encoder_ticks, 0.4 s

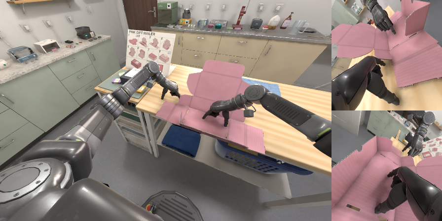R joints 83 24 -88 68 114 -61 -51, 536 -34 864, -8 2 -100, 6 100 1, 69, tips 16 -12 123, 16 100 125, 6 43 74, -10 40 66, -21 39 60. L joints 67 32 -46 52 92 -79 -72, 613 234 863, 8 -6 -100, -20 98 -7, 75, tips 16 16 122, 15 -103 124, 6 -44 75, -10 -40 66, -22 -39 59. Torso joints 265. Base. Head 24 44. Camera 98 34 1354, 61 29 -74, 41 -91 -3
2996,2322,1045,2821,3347,1353,1468,69,16,-12,123,16,100,125,6,43,74,-10,40,66,-21,39,60,2812,2408,1521,2636,3096,1149,1231,75,16,16,122,15,-103,124,6,-44,75,-10,-40,66,-22,-39,59,265,0,0,2048,2322,2549

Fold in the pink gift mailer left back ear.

2989,2322,1039,2820,3342,1356,1468,54,15,-8,123,16,91,127,6,43,74,-10,40,66,-21,39,60,2741,2526,1517,2941,3075,1219,1474,71,15,11,124,15,-106,124,6,-43,75,-10,-40,66,-21,-40,59,265,0,0,2047,2322,2549
